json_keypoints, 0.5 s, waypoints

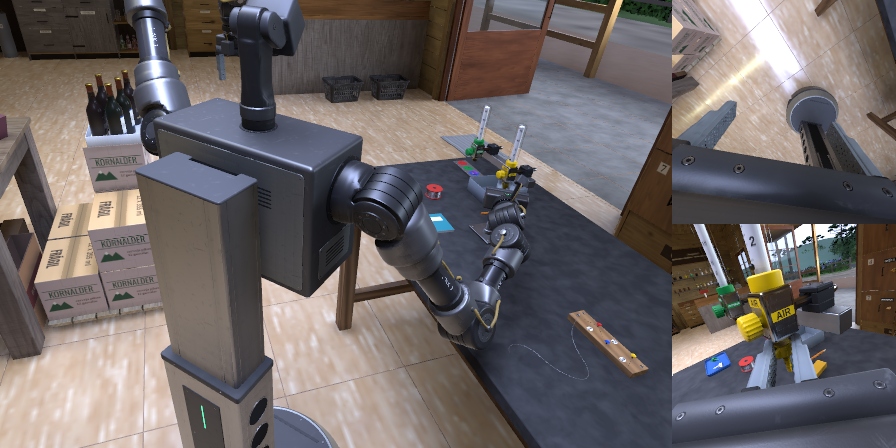R 691 -378 235, 97 23 0, 23 -97 0, 18. L 475 419 435, 0 0 -100, 0 -100 0, 110. Base. Camera -572 -505 820, 74 39 -54, 50 -86 6
{"right": {"points": [574.4, -405.6, 234.9, 687.0, -359.8, 234.6, 695.6, -397.1, 234.7]}, "left": {"points": [474.8, 419.2, 554.8, 474.8, 354.1, 434.8, 474.7, 484.1, 434.8]}, "base": [0.0, 0.0, 0.000]}

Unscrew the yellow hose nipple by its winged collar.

{"right": {"points": [574.3, -356.5, 234.3, 694.2, -368.0, 234.5, 690.7, -387.7, 234.5]}, "left": {"points": [475.1, 418.8, 554.7, 475.1, 353.8, 434.7, 475.1, 483.8, 434.7]}, "base": [-0.1, 0.0, 0.000]}
